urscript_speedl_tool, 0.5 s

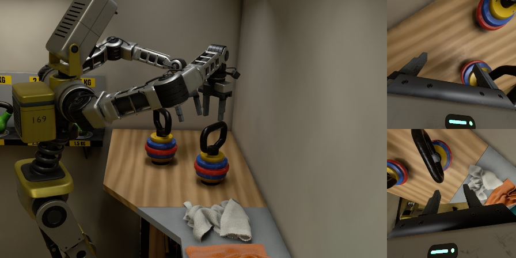R 97 519 1574, 0 100 0, 74 0 -67, 55. L 23 633 1891, 30 92 -23, -61 0 -79, 110. Base. Camera 813, 2 34 94, 100 -6 0

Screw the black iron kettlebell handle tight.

speedl(in_tool([-0.038, 0.025, -0.016, 0.00, 0.00, 0.00]), a=5) # right
rq_move(128) # right
speedl(in_tool([0.000, 0.000, 0.000, 0.00, 0.00, 0.00]), a=5) # left
rq_move(0) # left
set_base([0.000, 0.000, 0.000])
